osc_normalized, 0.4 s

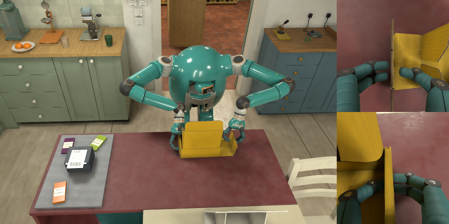R 547 -167 21, 71 -2 -70, -1 -100 2, 4, tips 0 -14 129, 12 6 130, -12 7 130. L 504 128 27, 30 -17 -94, -4 -99 17, 19, tips 0 20 129, 12 -15 131, -12 -16 131. Base. Camera 1515 -277 1113, -76 4 -64, 5 100 0

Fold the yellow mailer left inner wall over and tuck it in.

[0.000, 0.000, 0.000, 0.000, 0.000, 0.000, 1.00, 0.000, 0.000, 0.000, 0.000, 0.000, 0.000, 0.000, 0.000, 0.000, -0.002, -0.009, -0.037, -0.006, -0.003, -0.003, 0.92, 0.000, -0.031, 0.001, 0.000, 0.036, 0.000, 0.000, 0.036, 0.000, 0.000, 0.000, 0.000]
